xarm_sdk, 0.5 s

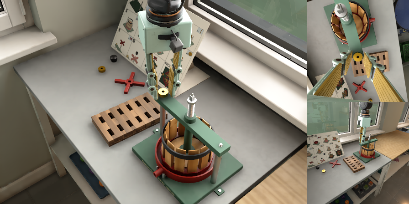R 802 151 222, 0 0 -100, -90 43 0, 39. Base. Camera 319 -409 906, 44 55 -71, 78 -63 -1
arm.set_servo_cartesian([802.5, 151.3, 222.2, 179.9, 0.0, -115.2])
arm.set_gripper_position(187)
base.move(0.0, 0.0, 0.0)

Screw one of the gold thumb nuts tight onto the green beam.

arm.set_servo_cartesian([802.3, 151.4, 222.1, 180.0, 0.0, -68.7])
base.move(0.0, -0.2, 0.0)
